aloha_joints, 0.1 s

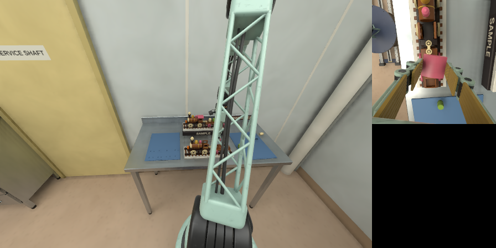R joints 69 32 119 -1 29 -97, 265 -607 1073, 0 -1 -100, 48 -88 1, 56. Torso joints 244. Base. Camera 31 138 1691, 48 -67 -57, -81 -58 0
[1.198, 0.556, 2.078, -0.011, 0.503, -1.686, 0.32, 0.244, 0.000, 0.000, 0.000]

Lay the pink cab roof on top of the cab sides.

[1.131, 0.531, 2.111, -0.007, 0.503, -1.725, 0.29, 0.244, 0.000, 0.000, 0.000]
